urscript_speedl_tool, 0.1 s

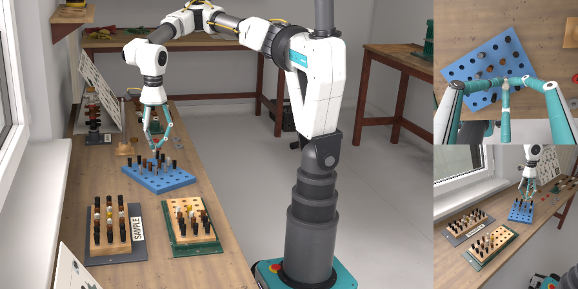R -191 604 1511, -1 100 -1, 34 1 94, 7, tips 0 -10 199, 8 5 199, -9 5 199. Base. Camera 700, 1 37 93, 100 -2 0

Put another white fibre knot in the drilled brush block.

speedl(in_tool([-0.154, -0.152, -0.017, 0.00, 0.00, 0.00]), a=5)
rq_move(255)
set_thumb([0.000, 0.000, 0.000])
set_index([0.000, 0.000, 0.000])
set_middle([0.000, 0.000, 0.000])
set_base([0.000, 0.000, 0.00])
